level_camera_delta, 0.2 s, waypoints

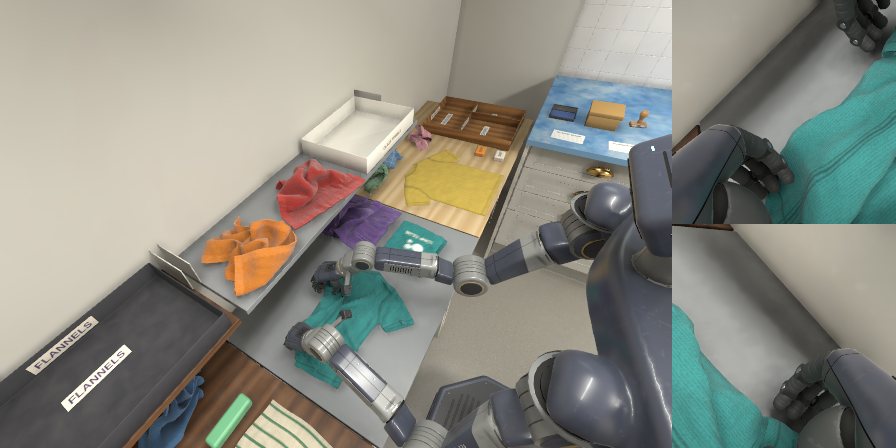R -109 948 624, -7 100 2, -96 -8 26, 33, tips 15 23 124, 21 71 125, 4 70 125, -12 71 122, -28 73 109. L -161 950 437, -2 100 2, 74 3 -67, 35, tips 15 -22 124, 21 -72 125, 4 -73 125, -12 -73 122, -28 -74 109. Base. Camera 978, -6 71 70, 100 8 0

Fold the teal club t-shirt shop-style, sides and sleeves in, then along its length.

R500505500499500498499t500500500i500501500m500501500r500498500l500498500 L500507500498500498501t500500500i500500500m500500500r500502500l500501500 B500500500
